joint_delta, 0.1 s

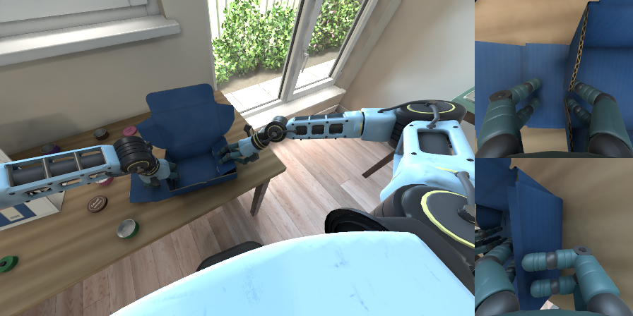R joints 79 64 -105 113 -83 32 -47, 449 -125 22, 21 62 -76, -1 -77 -63, 21, tips 18 -58 129, 19 -21 85, -19 -18 85, -19 -60 127. L joints 93 41 -111 113 -111 68 -12, 459 128 23, 25 0 -97, -2 -100 -1, 36, tips 19 26 131, 19 -26 131, -19 -30 132, -19 27 131. Torso joints 587. Base. Head -20 55. Camera 115 -24 536, 54 -20 -82, -35 -94 0

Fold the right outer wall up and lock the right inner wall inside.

R566455456513359588661486t500517504i500500500m500496499r500510502 L488492492492482488510499t500501500i500501500m500505500r500527501 T499 B500500500
